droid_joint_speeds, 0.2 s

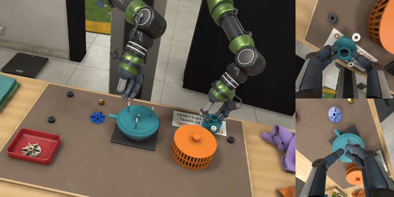R joints -29 3 86 -39 -77 -105, 469 -75 158, 2 -1 -100, -75 66 -3, 2, tips 0 -10 145, 12 10 146, -12 7 147. L joints 10 7 67 38 -75 85, 477 236 72, -1 5 -100, 26 -96 -5, 26, tips 0 22 145, 12 -21 146, -12 -21 146. Torso joints 823. Base. Camera 1149 -153 740, -74 16 -65, 10 99 12

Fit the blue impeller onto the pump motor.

[0.02, -0.04, 0.05, 0.00, -0.01, -0.01, 0.87, 0.000, -0.061, 0.000, 0.000, 0.059, 0.000, 0.000, 0.076, 0.000, 0.00, 0.00, 0.00, 0.00, 0.00, 0.00, 0.91, 0.000, 0.000, 0.000, 0.000, 0.000, 0.000, 0.000, 0.000, 0.000, 0.000, 0.000, 0.000, 0.00]
